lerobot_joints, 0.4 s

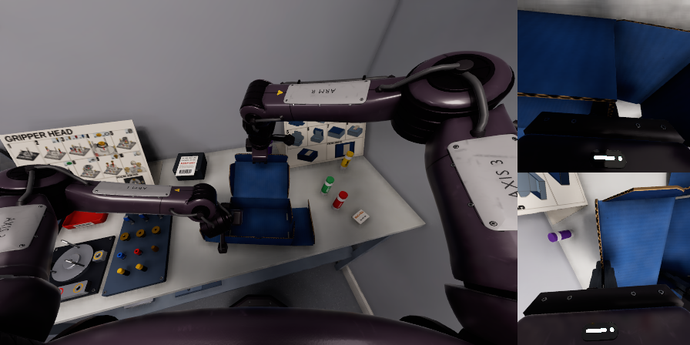R joints 110 7 -114 80 -67 3 76, 594 -5 177, 35 -1 -94, -93 3 -35, 3. L joints 78 40 -110 119 -54 -53 154, 451 107 20, 56 -3 -83, 5 100 -1, 2. Torso joints 767. Base. Head 0 49. Camera 132 1 625, 66 0 -75, 0 -100 0
{"right_j1.pos": 110.2, "right_j2.pos": 7.2, "right_j3.pos": -113.9, "right_j4.pos": 80.2, "right_j5.pos": -66.8, "right_j6.pos": 3.1, "right_j7.pos": 75.6, "right_grip.pos": 2, "left_j1.pos": 78.5, "left_j2.pos": 39.7, "left_j3.pos": -110.2, "left_j4.pos": 118.6, "left_j5.pos": -53.9, "left_j6.pos": -52.8, "left_j7.pos": 154.2, "left_grip.pos": 2, "t1.pos": 766.8, "forward.pos": 0.0, "left.pos": 0.0, "turn_left.pos": 0.0, "pan.pos": 0.0, "tilt.pos": 48.8}

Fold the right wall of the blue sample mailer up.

{"right_j1.pos": 114.9, "right_j2.pos": 8.9, "right_j3.pos": -111.2, "right_j4.pos": 84.4, "right_j5.pos": -70.4, "right_j6.pos": 5.7, "right_j7.pos": 77.2, "right_grip.pos": 55, "left_j1.pos": 78.1, "left_j2.pos": 39.7, "left_j3.pos": -111.6, "left_j4.pos": 118.1, "left_j5.pos": -51.2, "left_j6.pos": -54.1, "left_j7.pos": 152.3, "left_grip.pos": 0, "t1.pos": 766.7, "forward.pos": 0.2, "left.pos": 0.0, "turn_left.pos": 0.0, "pan.pos": 0.0, "tilt.pos": 48.7}
